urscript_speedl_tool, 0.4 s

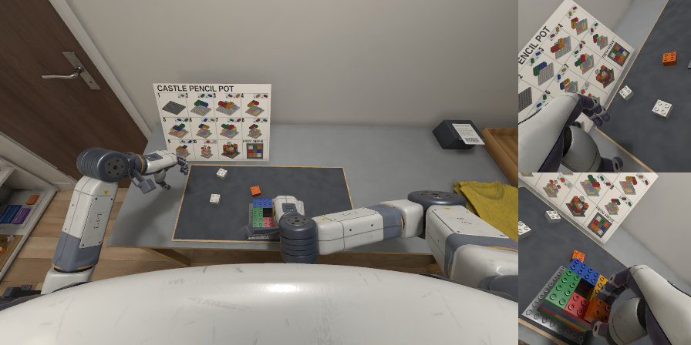R 60 576 198, 0 100 1, 2 -1 100, 26, tips 15 26 124, 23 67 126, 6 67 125, -10 42 56, -22 42 51. L -269 555 327, 0 100 0, -55 1 -83, 54, tips 15 -12 125, 24 -81 125, 6 -81 125, -10 -40 66, -22 -39 60. Base. Head -1 58. Camera 696, 0 85 53, 100 0 0

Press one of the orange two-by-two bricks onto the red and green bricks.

speedl(in_tool([-0.001, 0.001, 0.008, 0.00, 0.00, 0.00]), a=5) # right
rq_move(225) # right
set_thumb([0.000, 0.000, 0.000]) # right
set_index([0.000, 0.000, 0.000]) # right
set_middle([0.000, 0.000, 0.000]) # right
set_ring([0.000, 0.000, 0.000]) # right
set_little([0.000, 0.000, 0.000]) # right
speedl(in_tool([0.000, 0.000, 0.000, 0.00, 0.00, 0.00]), a=5) # left
rq_move(111) # left
set_thumb([0.000, 0.000, 0.000]) # left
set_index([0.000, 0.000, 0.000]) # left
set_middle([0.000, 0.000, 0.000]) # left
set_ring([0.000, 0.000, 0.000]) # left
set_little([0.000, 0.000, 0.000]) # left
set_base([0.000, 0.000, 0.000])
set_head([0.00, 0.00])
